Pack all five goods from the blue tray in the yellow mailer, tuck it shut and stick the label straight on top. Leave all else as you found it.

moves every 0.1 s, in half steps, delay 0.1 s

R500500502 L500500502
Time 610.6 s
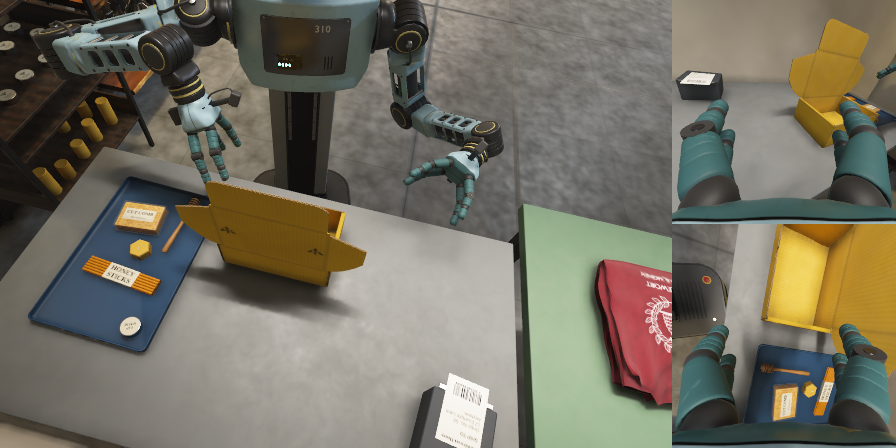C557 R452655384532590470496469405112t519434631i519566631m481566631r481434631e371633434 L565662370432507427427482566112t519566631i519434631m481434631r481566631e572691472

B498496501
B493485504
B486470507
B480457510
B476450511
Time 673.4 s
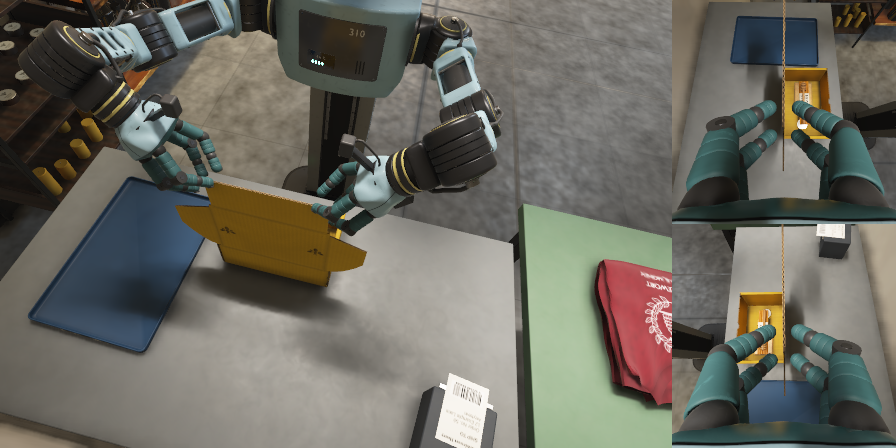C557 R455623347562577484475500403015t519484631i519515631m481515631r481485631e417617423 L505622334438577516525500597016t519516631i519484631m481484631r481516631e571620383

R536540500496500502500r500502501 L468540515496500502500t500495500r500496500
R521520506494498501500t500504500i500496500m500496500r500503500 L484520514494500503500t500495500i500505500m500505500r500495500
R511508509492498503500t500504500i500495500m500496500r500504500 L497510512492500503500t500495500i500505500m500505500r500495500
R505500509490500501500t500504500m500496500 L501502510492500503500t500495500i500505500m500505500r500495500
R503500510490500503500t500504500i500501500m500496500r500504500 L503500510490500503500t500497500i500505500m500505500r500495500
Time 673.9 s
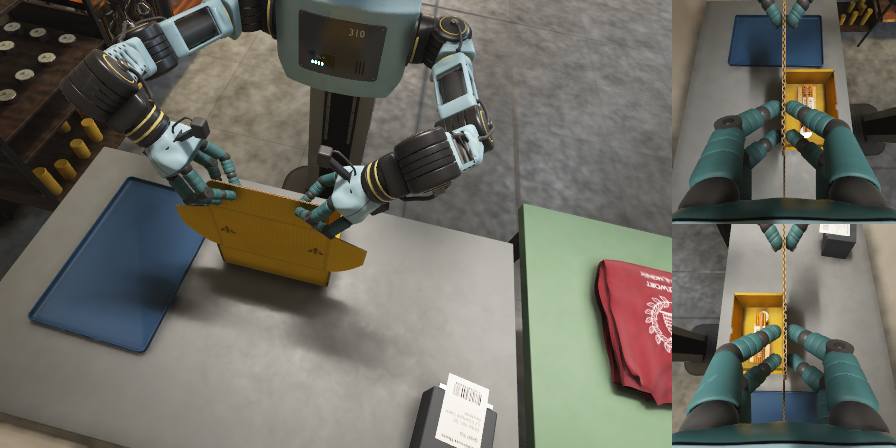C557 R462631346561577482476496403002t519490631i519509631m481509631r481490631e416623423 L498631336437576513525504597001t519508631i519491631m481491631r481509631e571628383

R503500512490500501500t500504500i500501500m500496500r500504500 L503500510490500503500t500496498i500505498m500505498r500495498
R503500512490500503500t500501500i500497499m500499500r500501500 L503500512488500503500t500489494i500517491m500516491r500484491
R504502517483500504500t500507496i500484493m500487493r500511494 L504502519483500504500t500482489i500527482m500526483r500474483
R507504525475500507500t500514492i500474486m500476486r500522487 L507502525475500507500t500481489i500530480m500528481r500471481
R510506539461500510500t500519488i500469480m500470480r500528481 L512506540461500510500
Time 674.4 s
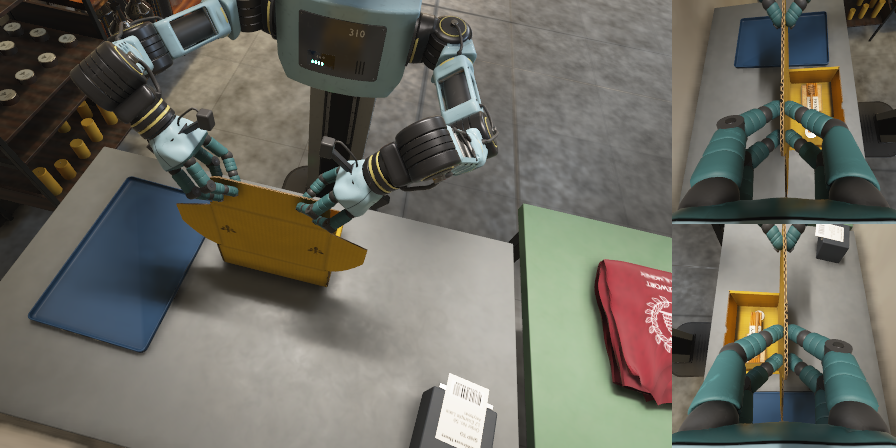C557 R462631348560576475476487404000t519494630i519508631m481507631r481492630e412625427 L499631338435576506524513596000t519506630i519493631m481494630r481507630e575632383

R512510552446500512500t500518490m500472482 L514510550448500512500
R512514558438500515500t500517490r500527482 L516514556438500515500m500527482e589564530
R512518556434498517500 L516520554436500515500i500529481
R512522552434498517500 L514524550434502517500
R511524548434498517500 L513526546434502515500
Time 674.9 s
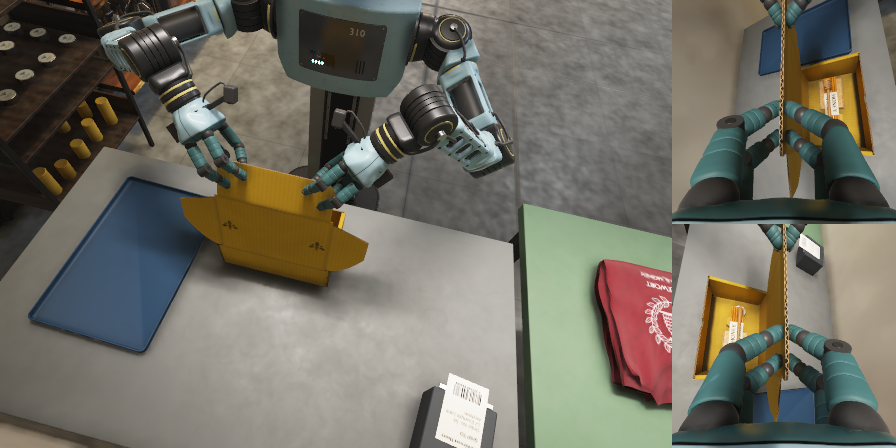C557 R465633357552566446478449417000t519495630i519507631m481506630r481493630e400631442 L501633348428566478520551584000t519505630i519493631m481494630r481507630e591644388

R509528543434500517500 L511528542434502515500
R508530537436500517500 L512530536434500515500
R506532533436498517500 L511534531434500517500
R505534529434498517500 L509536527434500517500
R505536527434498517500 L509536525432500514500
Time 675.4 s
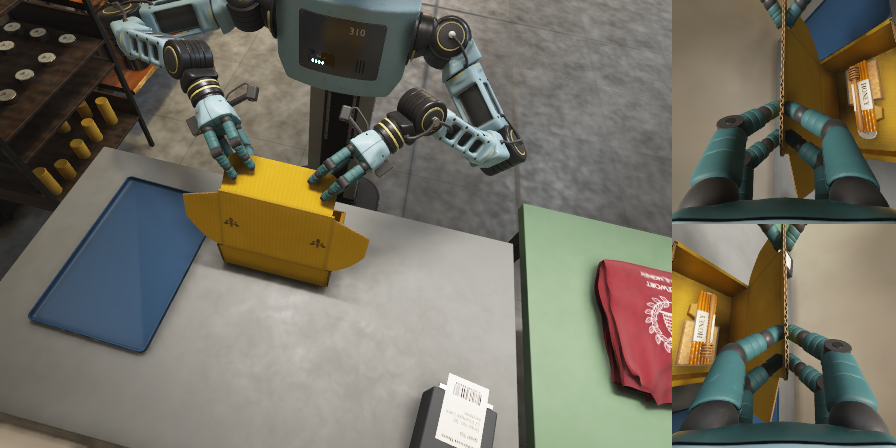C557 R466637364546543422485417445000t519495630i519507631m481506630r481493630e393636461 L503637355422543454513582555000t519505630i519493631m481494630r481507630e606656399

R507536525436498517500 L507536523434500515500
R510532521442496516500e513576550 L506534517440500513500
R508528515448498514500e537630546 L505530511448500512500
R505526509452500511500e563664551 L503526506452500511500
R500528504448502512500e590674558 L500528504448500512500
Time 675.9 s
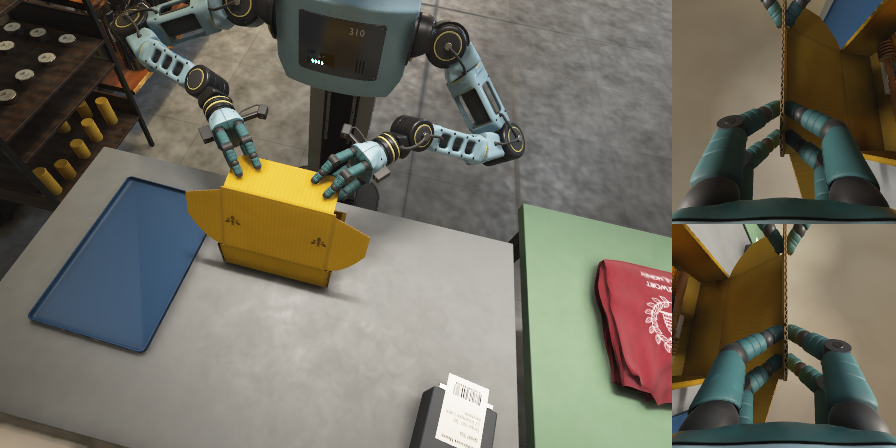C557 R468643368545509411498401489000t519495630i519507631m481506630r481493630e393646473 L504643359419508442502599511000t519505630i519493631m481494630r481507630e615666414

R496532502442502514500e604654562 L498530502442500514500
R494536497436502515500 L498534500436500515500
R494534495438502515500t500513493i500475485m500477486r500522487 L498532496438498513500t500486493i500524485m500523486r500477486
R494522495465502508500t500505498i500490496m500491496r500509496 L496520496463498508500t500495498i500510496m500509496r500491496
R494504495500502500500t500499500i500501500m500501500r500499500 L496502496498498500500t500501500i500499500m500499500r500501500
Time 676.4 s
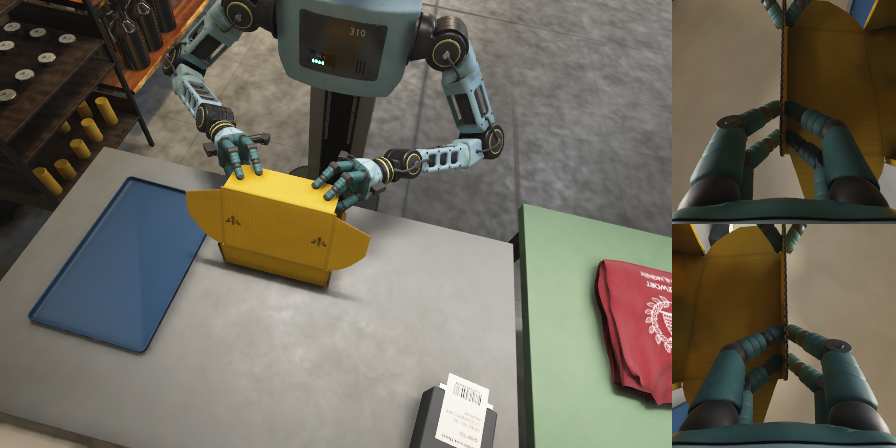C557 R468648368545477414507405529000t519494630i519508631m481506630r481493630e411675483 L504648359420477445492596471000t519505630i519492631m481494630r481507630e611678428

R494482495537502492500t500498500i500502500m500502500r500498500 L496480496535500490500t500503500i500497500m500497500r500503500
R496468496560500485500t500500499i500500499m500499500r500500499e460462463 L498468496562500485500t500500499i500500499m500500499r500500499
R496462498574500482500t500499500i500500499m500500499r500498500 L500460496575500480500t500501500i500499500m500499500r500501500
R494458497579500481500t500492500i500507499m500507499r500492500 L505458494579500479500t500508500i500493500m500493500r500508500
R488454499580500483500t500481501i500520499m500521499r500481501 L511454493579500479500t500522501i500480500m500479500r500520501
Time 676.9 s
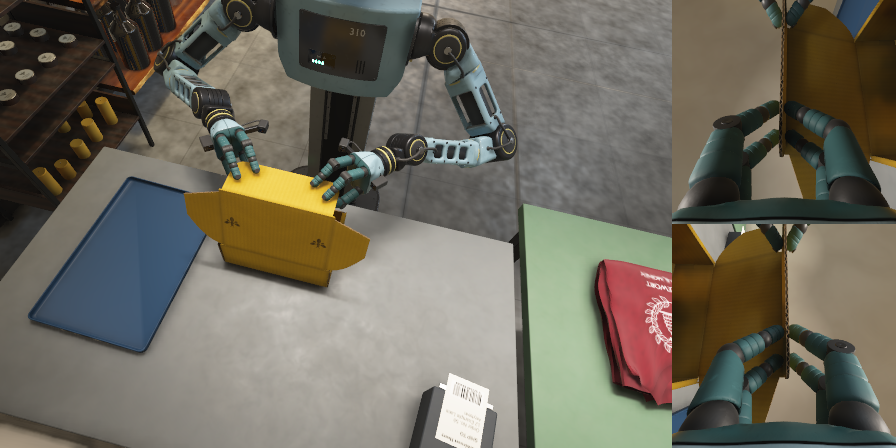C557 R467644366544500410499400499003t519492630i519511631m481510631r481491630e407671479 L504644357419500442499600501003t519508630i519489631m481490631r481509630e614671420

R480450502578500483500t500493501i500508500m500508500r500495501 L519450492579500479500t500508501i500495500m500495500r500505500
R466438516574500482500t500488501i500514499m500512500r500488501 L536440498575500480500t500511500i500490499m500489500r500511500
R450432531568502482500t500488500i500511499m500511500r500487500e472426448 L558432505570500484500t500511500i500490499m500488500r500512500
R426450530561510475500t500488500i500509500 L579450495567492493500t500511500m500488500
R405482518554520468500t500493500r500492500 L592482472564480505500i500493500
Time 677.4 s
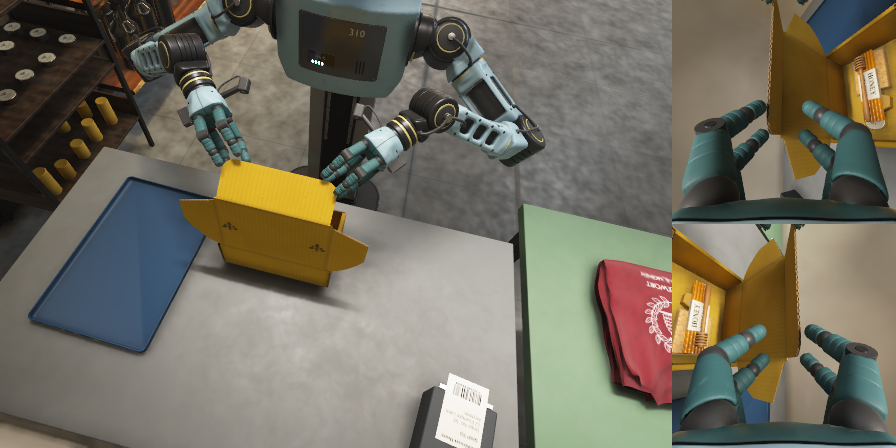C557 R461634368546540421486415449043t519471631i519531630m481529631r481472631e398655464 L510634356422540452512585551042t519529631i519472631m481472631r481528631e616652404

R388520493551534459500 L599520443563466513500
R376546476547542455500 L598546420562458517500
R380564460547548455500 L589562409562452517500
R389572453547552459500 L575570408563450515500
R406578443550554463500 L557576408561448511500
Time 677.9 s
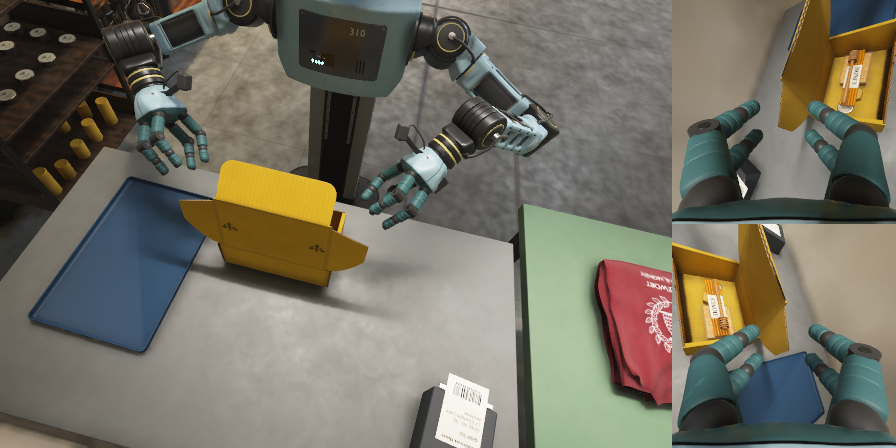C557 R438639366541554427450446432050t519467631i519533631m481533631r481467631e395650468 L529640343429554455488553584049t519533631i519467631m481467631r481532631e622647407

R421582435552554466500 L541580408562446507500
R436586428554554468500 L525582406562446503500
R446584427552552470500 L514582411560448501500
R464562446538538480500 L507562436544462499500
R481536470521522490500 L502534466524476499500
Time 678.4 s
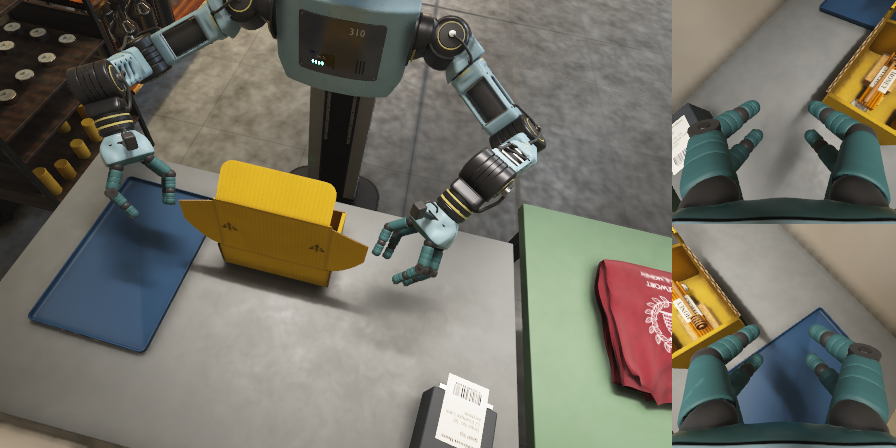C557 R422656352532571437418487444050t519467631i519533631m481533631r481467631e398652457 L537656323442571460455513588049t519533631i519467631m481467631r481533631e614649401

R495514491
R500504502502504500500
hold
hold
L500502500
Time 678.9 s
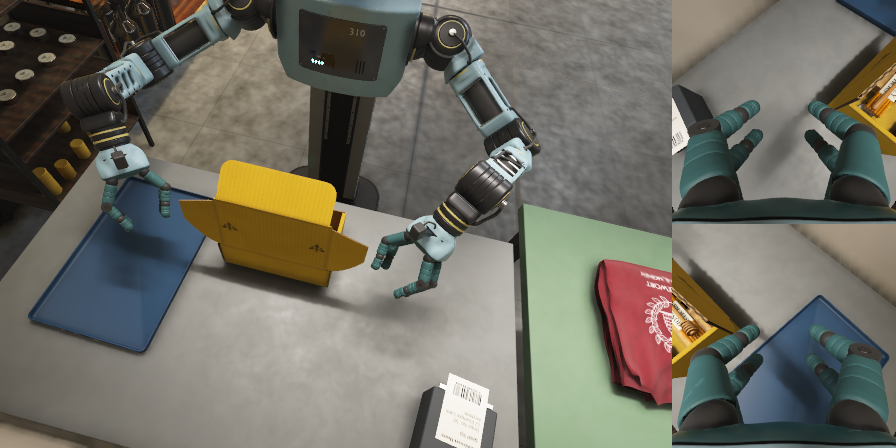C557 R420659350530574440414493449050t519467631i519533631m481533631r481467631e400652452 L537659321445574461448507585050t519533631i519467631m481467631r481533631e610649398

hold
R500498500
hold
hold
hold
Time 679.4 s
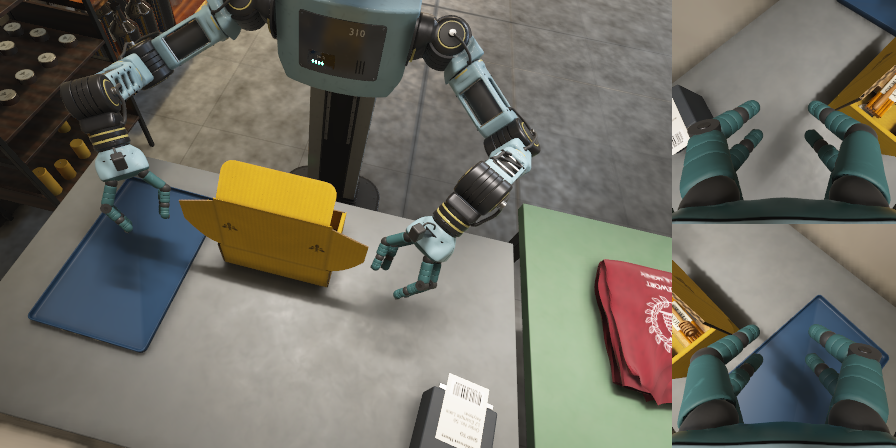C557 R420659350530574440414493449050t519467631i519533631m481533631r481467631e400652452 L537659321445574461448507585050t519533631i519467631m481467631r481533631e610649398

hold
R518498500498502500500 L485498504498502500500
R534498502 L471498509
R541500515e504514504 L471500523
R537502532 L484502538500502502500
R535504546 L492504553
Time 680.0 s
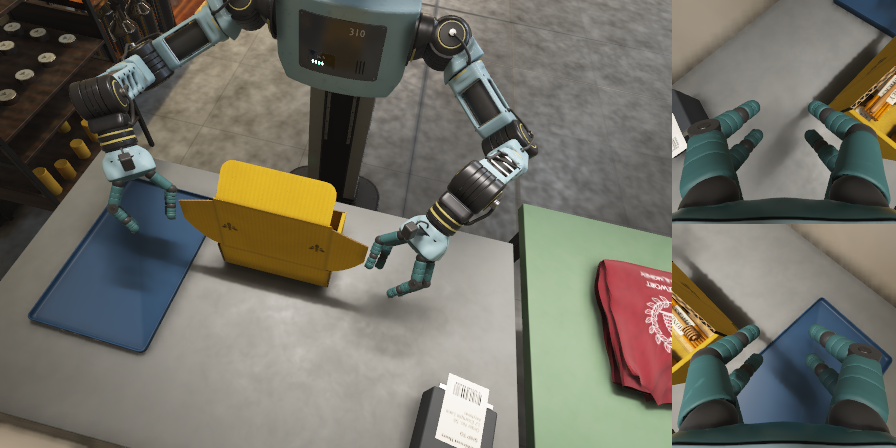C557 R423659349529574439414492450050t519467631i519533631m481533631r481467631e401652452 L534659321445574461449508586049t519533631i519467631m481467631r481533631e608650397

R540504553 L491504565
R553506550500500500500t500495500 L478504570t500505500
R564508543t500493501 L466506569
R569508532500498502500t500493501 L457506560500502498500t500506501
R568506520500494502500 L452506551500506498500t501505501
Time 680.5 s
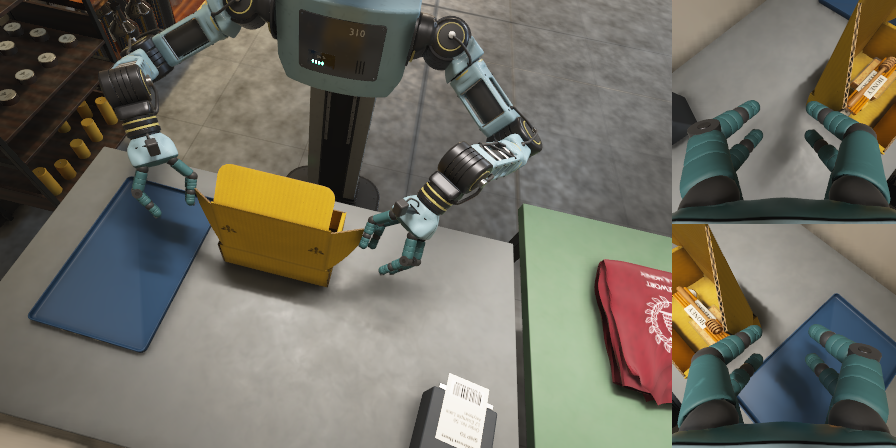C557 R432660359529573438414492450048t518469631i519533631m481533631r481467631e398654459 L531660334444573461450508586048t518531631i519467631m481467631r481533631e613652402

R558502506502482502500 L454504533498518498500
R543500495502470502500t501498500 L460500516498530496500
R532498487502458504500 L466498502498542496500
R526498483502454504500t501499500 L468498496499548494500t500501500
R524496481501450506500 L470498495498550496500
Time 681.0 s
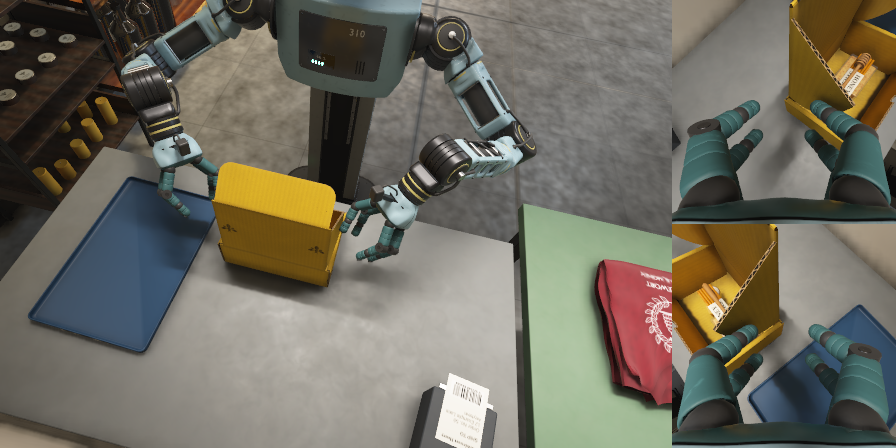C557 R443661360536574443422491439052t519466631i519533631m481533631r481467631e400655455 L522661340441574468462509592052t519535631i519467631m481467631r481533631e609653399

R522496480501450506500t500499500 L471496493498550496500
R523496478501450506500 L471496493498548496500t500501500
R523496478502450504500t500499500 L471496493499548494500
R523496478500452504500 L471496493499548494500t499500500
R520496480500452504500t500505500i500494500m500494500r500506500 L473496493498548496500t500495500i500506500m500506500r500494500
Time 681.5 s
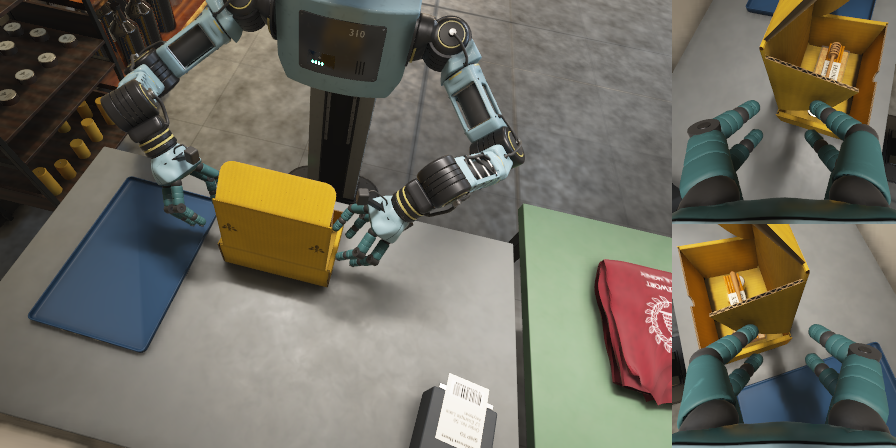C557 R448661356550577460449489415051t519466631i519533631m481533631r481467631e405653444 L516661339436576490497511599051t519534631i519467631m481467631r481533631e600651393

R520496482500460504500t500512500i500488500m500489500r500511500 L474496495498540496500t500488500i500511500m500511500r500489500
R522496486502470504500t500509500i500492500m500493500r500507500 L476498499498530498500t500497500i500504500m500504500r500496500
R521498490500482502500t500506499i500491498m500491498r500509498 L478498502498518498500t500490497i500515496m500514496r500485496
R523500495500492502500t500512496i500481494m500481494r500519494 L479500506t500484495i500525491m500524491r500476491
R522500498498498502500t500519493i500470488m500472488r500529488 L479498508498502500500t500477492i500533486m500531486r500469486
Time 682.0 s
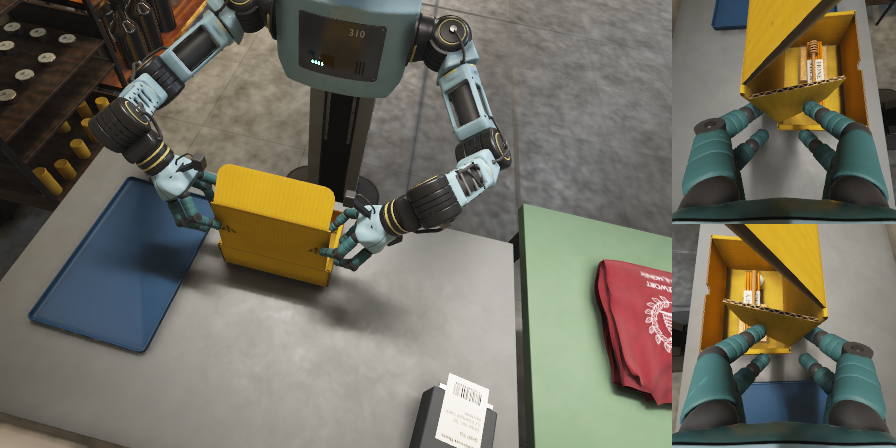C557 R452660353557578476474489404035t519474631i519526631m481524631r481476631e411650435 L510660338438578507525511596036t518527631i519475631m481476631r481524631e590647388

R524498501496500502500i500474488m500476489 L479498512496500502500t500483494i500526489m500522490r500478490
R526500501494502501500t500514496i500481493m500485495r500515494 L476498513494498501500t500488497i500515495m500510497r500490497
R528502503492502501500t500507499i500494500m500495500r500505499 L478502516490498503500t500496501i500501502m500504501r500496501
R527506509483502504500t500501502i500503504m500499502r500501501e500524516 L482506520481498504500t501500502i500495504m500500502r500500502
R526508517473500507500t500498502i500504504m500502502r500498502 L487510527473500507500t501502501i500494503m500497502r500503502
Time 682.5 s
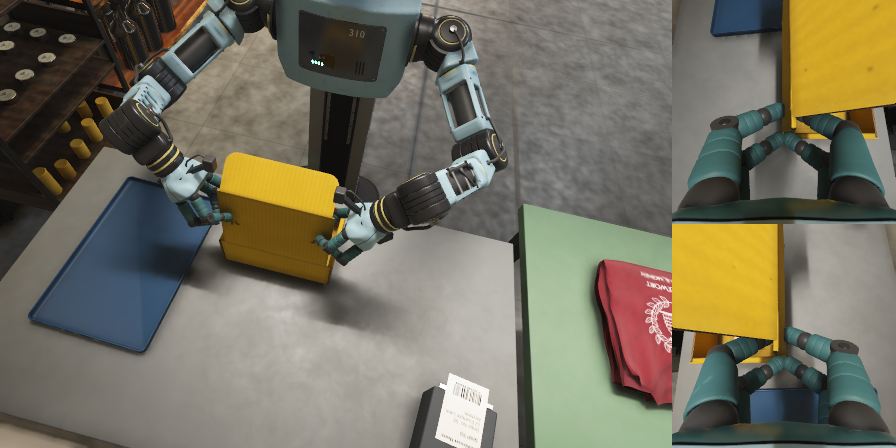C557 R456661352557578474475486404001t518489627i519506625m481506626r481494626e411651434 L506660339438578505526514596002t518512628i519494626m481494626r481506626e588648388

R523510525465500510500t500497502i500504502m500506503r500494503 L492512533465500510500t500503501i500495502m500494503r500507503
R525516529459500509500t500496502i500504502m500506503r500492504 L494516538460500512500t500503502i500496502m500494503r500508504
R521520531456500511500i500504501m500505502 L500518534456500513500t500503501i500496501m500496501r500505502
R515520530454500511500t500498501i500503501m500503501r500495502 L504518535456500513500t500503501i500497501m500497501r500505502
R513522532452500511500t500498500i500502500m500502500r500496501 L504522533454500513500m500498501r500504501
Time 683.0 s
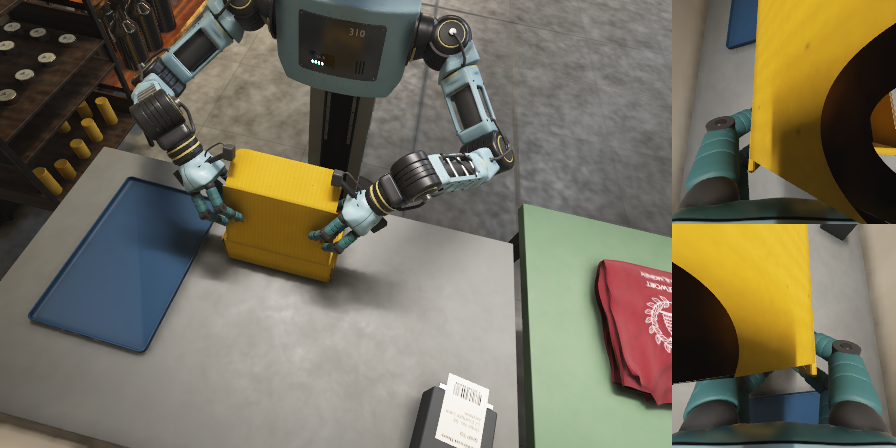C557 R461663355551573456476463410015t518484630i519515630m481513629r481488629e408657444 L505663344433573487524538590016t518516630i519485630m481487629r481512630e597654394

R511524531452500511500m500502501 L506524533452500513500m500498500e561526549
R509526531452500513500t500498500 L507526531452500513500t500501500i500501500m500499500r500502500
R509526529454498513500i500499500m500501501r500498501 L507526531454500511500m500499500r500502500
R508520521467498508500 L505520523467500508500
R505510513 Li500501499
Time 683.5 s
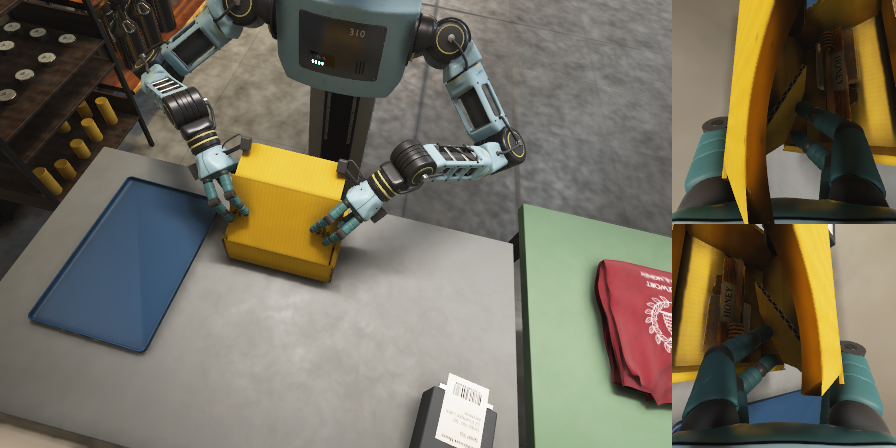C557 R462667361545559433481433428022t518481631i519519631m481517631r481484630e403662460 L506667350427559465519567572023t518519631i519480631m481483630r481516630e609660404

hold
Rr500499500
hold
Rm500500499
R498498504i500499500m500500499
R489494505i500499500m500500501r500501500
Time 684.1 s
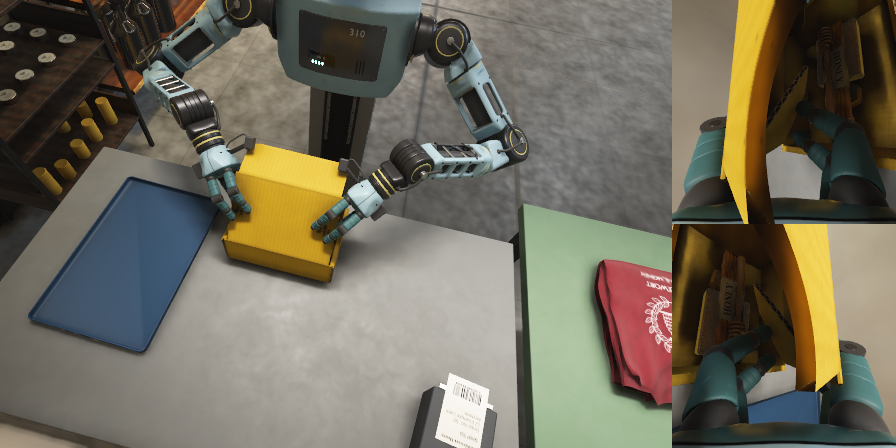C557 R463668362545554429483428433023t518480631i519520631m481518631r481483631e402662464 L506668351426554460517573566024t518519631i519479631m481482631r481517630e612661406

R477488509502498500500t500498500i500502500m500502501r500498500 Lm500500501
R460480516t500496500i500504500m500504500r500496500 Li500503500
R445468522510500497500t500499500i500502500m500502500r500498500 Lm500501500
R434450529525500493500t500498500i500503500m500503500r500497500 Li500503500
R440432533539500490500t500485500i500514500m500516500r500484500 Lr500501500
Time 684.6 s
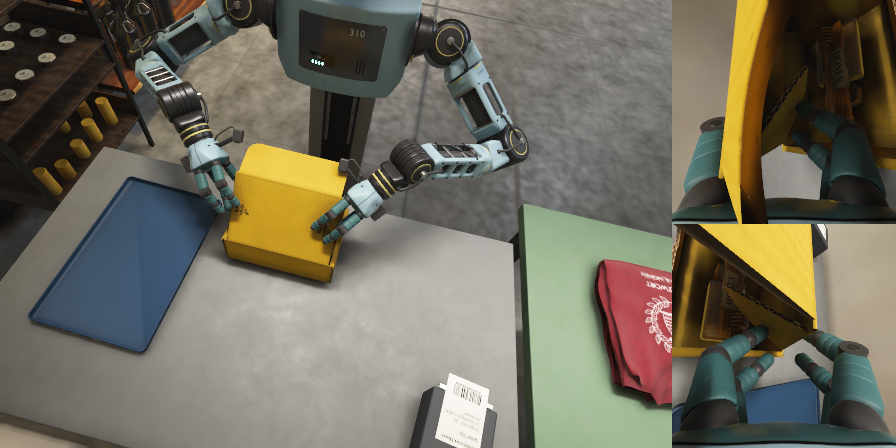C557 R457666364546556431483429432030t518477631i519523632m481520631r481480631e399658467 L506668351426554460517573567025t518519631i519479631m481481631r481517630e612661406

R462416538548500487500t500486500
R495406542550500487500t500491500
R531398544550500487500
R560402541548498489500i500501499
R583410533543498491500
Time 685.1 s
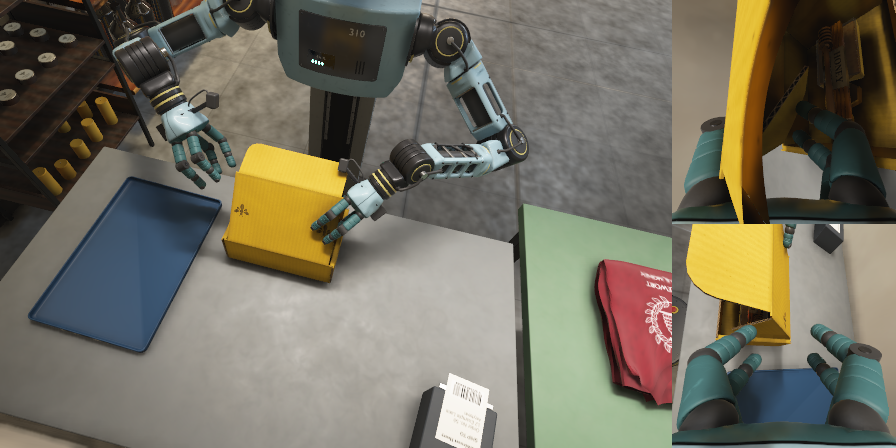C557 R453648373552571452477457413056t518464631i519536632m481536631r481465631e396649460 L506668351426554460517572567025t518519631i519479632m481482631r481518630e612661406

R598430519539498492500r500499500
R614450503537500492500
R626472488533500492500
R635492477531500491500
R628510474525500493500
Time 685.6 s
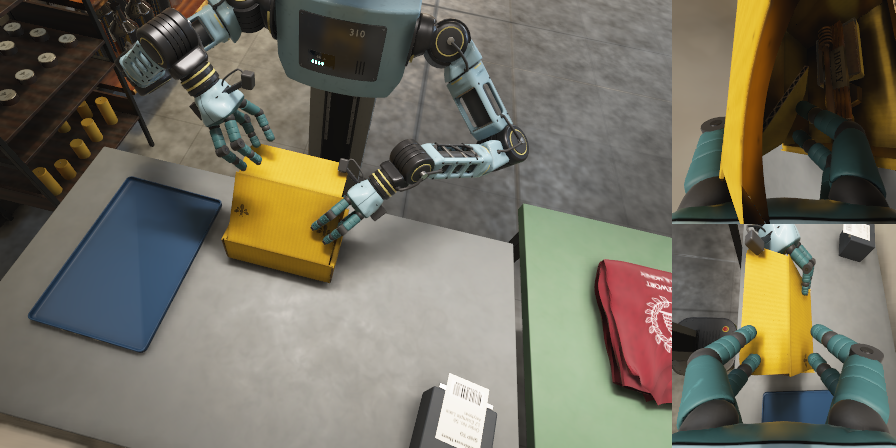C557 R474637375556578473476484404055t518464631i519536631m481536631r481464631e405643437 L506669351426554460517572567025t518519631i519479632m481482631r481518630e612661406

R609526476519500494500
R580540483511500495500 L504496500i500501500
R551550490 L512492499i500501500m500501500
R527548495 L528486497502498500500t500502500i500498500m500498500r500502500
R512532499 L547480495t500504500i500496500m500495500r500505500
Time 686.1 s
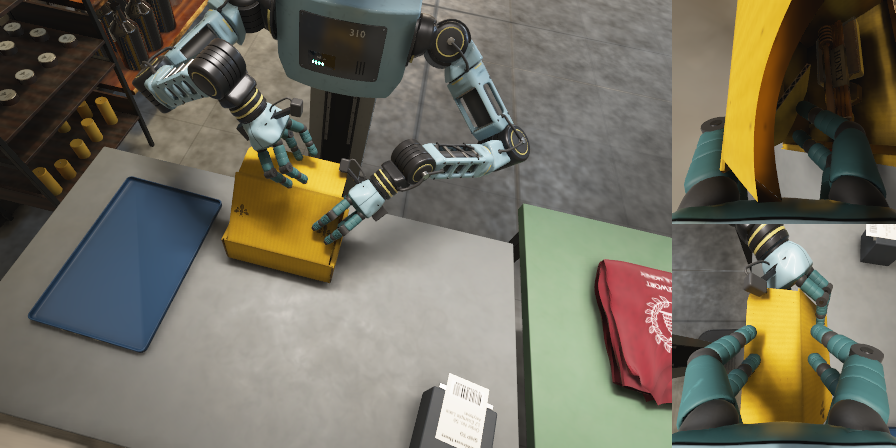C557 R493643370559579482476496403055t518464631i519536631m481536631r481464631e417643425 L507668351426554460518572567026t518520631i519478632m481482631r481518630e612661406

R506514501500500500500 L566476485512496499500t500508500i500493499m500490500r500508500
R502504502 L580476473526492499500t500508500m500492500r500508500
L565480455542484501500t500507500
L531490435552478502500t500501500i500499500
L487502422558474501500
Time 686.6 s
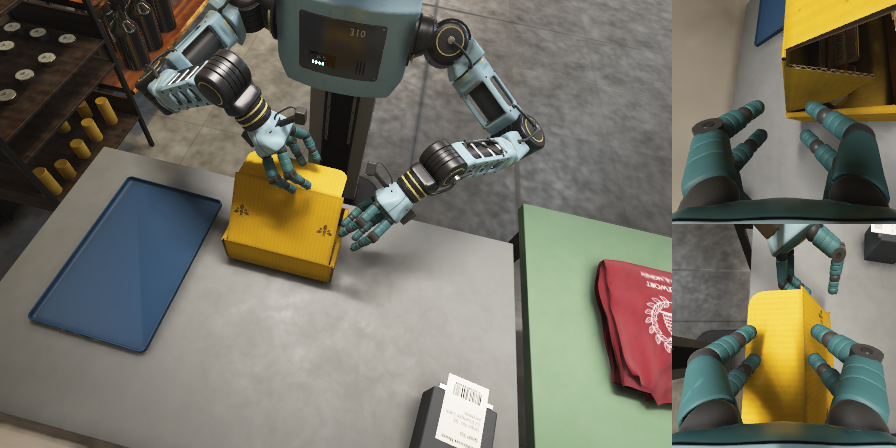C557 R494646370559579482476497403055t518464631i519536631m481536631r481464631e418645426 L520664345428560465513561578043t518530631i519472631m481472631r481527631e619655408

Rr500499500 L451512414561470499500t500498500
L425522417559468499500
L408530427553468498500
L390540441547468497500
L372550455541470495500
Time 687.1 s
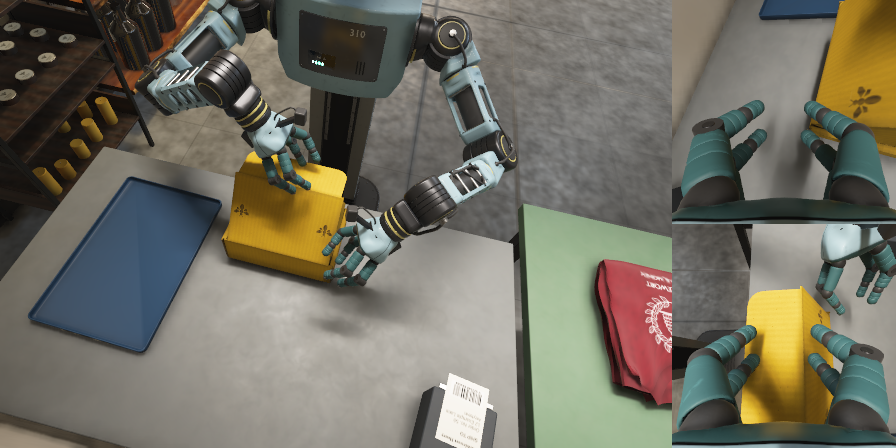C557 R494646370559579482475497403055t518464631i519536631m481536631r481463631e418645426 L511667330433571478497527596041t518529631i519472631m481472631r481528631e598654394

L366556473535470494500
L369558487529474493500
R501504506490500501500 L393554506521480496500
R503514510475500505500r500501501e490520517 L425544524510488497500
R504522517463500510500 L458532532
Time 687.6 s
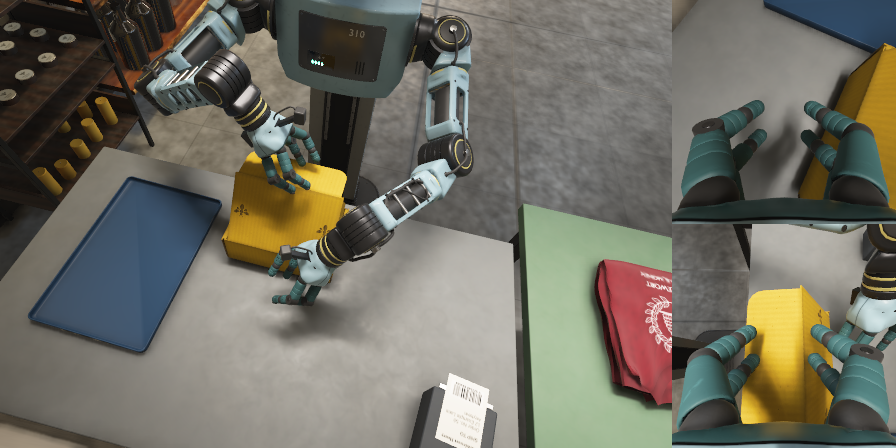C557 R494646370559579480475494403055t518464631i519536631m481536631r481463631e418645426 L484679324439578486478500598041t518529631i519472631m481472631r481528631e570650387

R506526519454500511500 L483518524500496500500
R506528517452500511500 L494506513
R505530513452500511500r500502500
R503530510452500513500 Lr500502501
R501528508452500513500 L500502504498500500500
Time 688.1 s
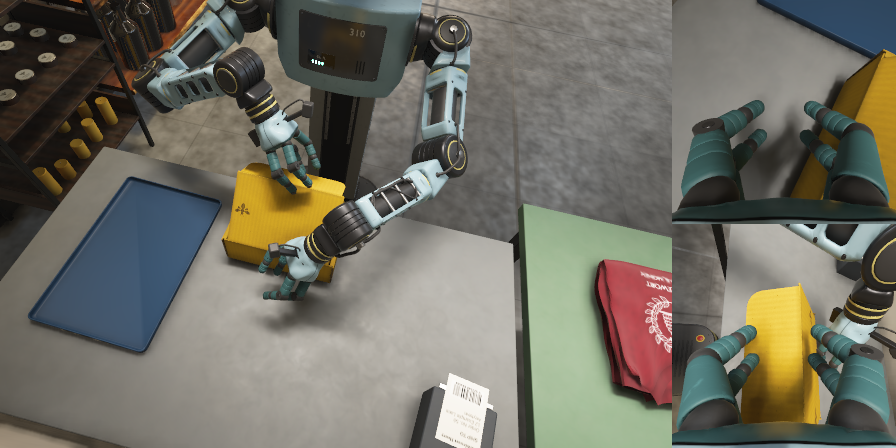C557 R495652372552573456477463410055t518464631i519536631m481536631r481463632e413651433 L481682328440579486476499597041t518529631i519472631m481472631r481527631e568652388

R502528504452500513500r500503499
R500528502452498511500 Lr500502500
R500532500459498509500
R500536500469498507500
R500540500485500504500
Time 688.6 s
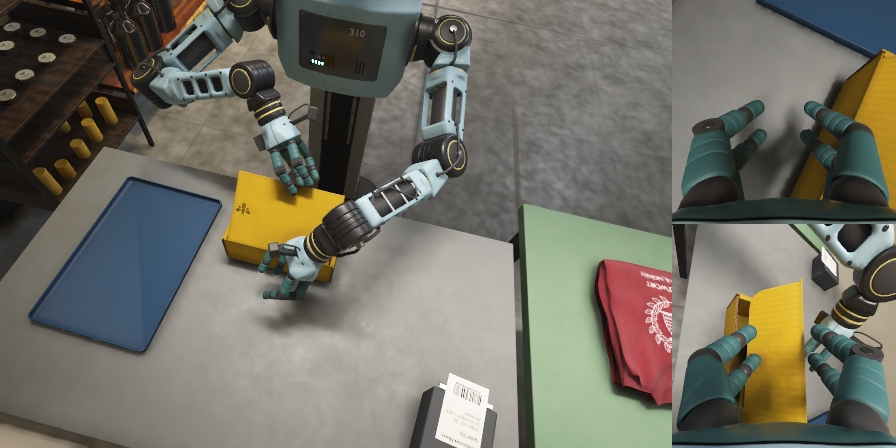C557 R495657373547561436481436425055t518464631i519536631m481536631r481465631e408655442 L481682328440579486477499597041t518529631i519472631m481472631r481527631e568652388

R500544502500500500500 L500502502r500503500
R500546500514500498500
R500548500523500495500r500500501
R500540500529500493500m500499500
R502528500537500492500r500500501
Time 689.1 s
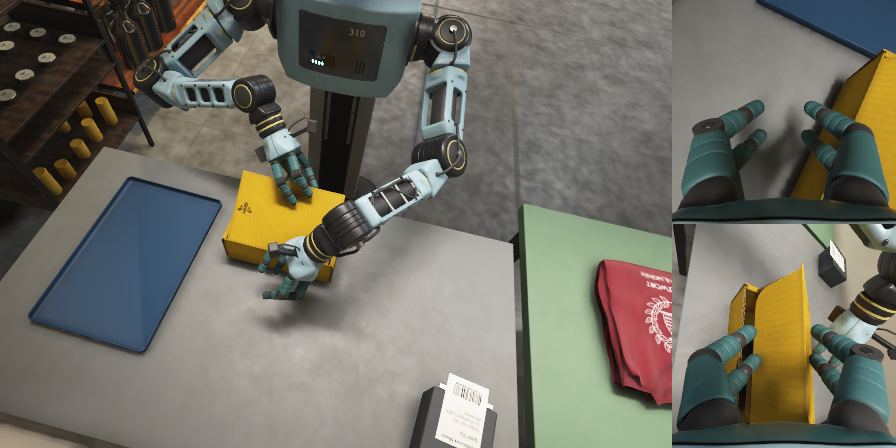C557 R494667373548562437481438424055t518464631i519536631m481537631r481464631e407658445 L481682328440579486476499597041t518529631i519472631m481472631r481528631e568652388

R502518504541500491500
R503514506546500489500m500497500
R503510508539500490500m500496500
R503506506527500493500m500495500
Rm500495500r500500499
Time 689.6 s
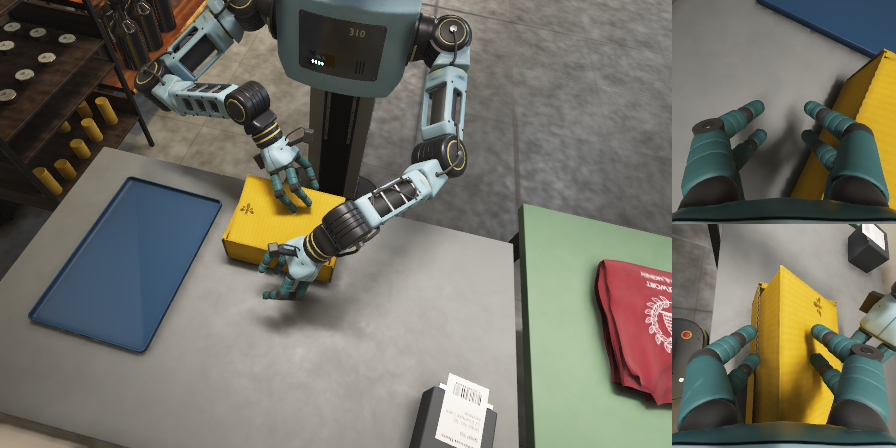C557 R495671374552573456477462410055t518464631i519536631m481538631r481464632e409658442 L481682328440579486476499597041t518529631i519472631m481472631r481529631e568652388

Lr500501500
Rm500494500
hold
R502502504502500498500 L504496500
R503506506515500496500m500493500 L522472484496500500500
R503514510527500493500 L544444467494502497500t500495500i500505500m500505500r500496500
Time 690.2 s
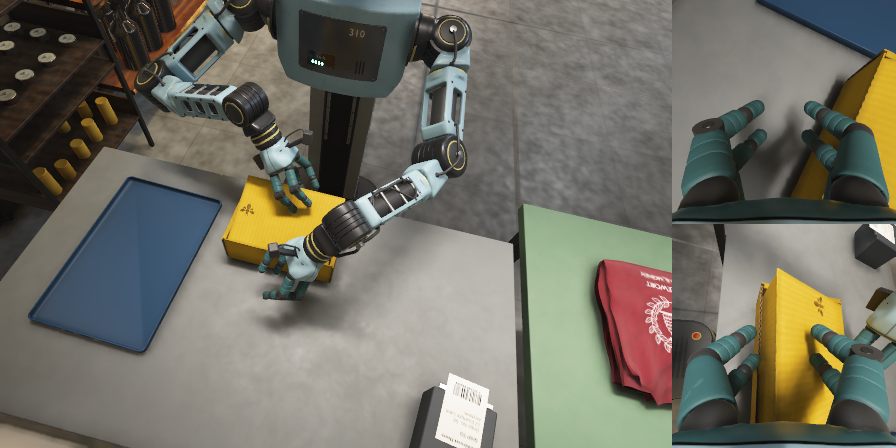C557 R495671374553574459477466409055t518464631i519536631m481538631r481464631e410657441 L481682328440579486476499597041t518529631i519472631m481472631r481529631e568652388

R505518511535500492500 L574436452487504492500e530456481
R503522508535500492500 L597448446481508486500t500495500i500505500m500505500r500495500
R504520504529500493500m500494499 L617472445474512481500t500499500i500501500m500501500r500498500
R502518502521500494500 L629488444470514477500t500495499i500508498m500508498r500492498
R502512502512500497500 L637496445467514474500t500499500i500501500m500501500r500497500
